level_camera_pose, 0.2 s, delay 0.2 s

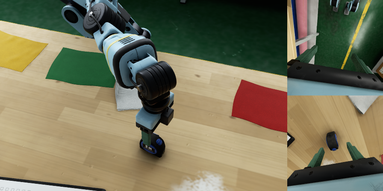R 19 706 452, 0 100 1, 54 -1 84, 73. L 241 564 1154, 0 100 0, 29 0 96, 110. Camera 802, -1 77 63, 100 2 0
R505676363500600501554499584073 L560641539500600500529500596110

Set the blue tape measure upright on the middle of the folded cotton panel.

R503688362500600501551499586073
